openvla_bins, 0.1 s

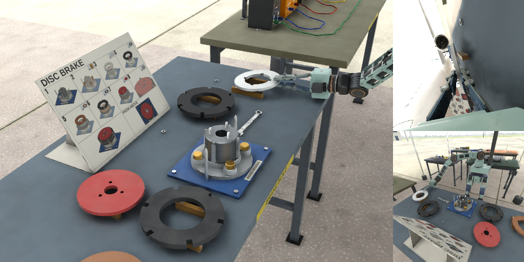R 310 -185 1606, -89 -10 44, 14 87 48, 13. Base. Camera 758, -3 -84 -53

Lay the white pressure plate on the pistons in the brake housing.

128 128 128 128 128 128 0 128 128 128
